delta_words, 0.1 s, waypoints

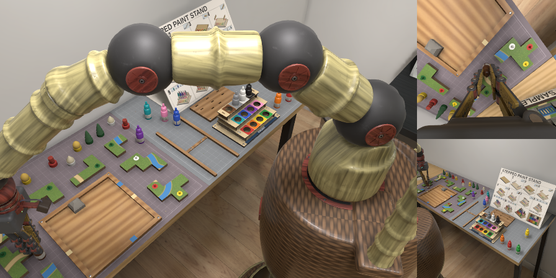R -437 852 459, 0 100 0, 5 0 -100, 17. Base. Camera 1722, 0 72 69, 100 0 0

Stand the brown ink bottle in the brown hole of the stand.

R right 9 up 66 away 7 cw 1 close 4 B500500500
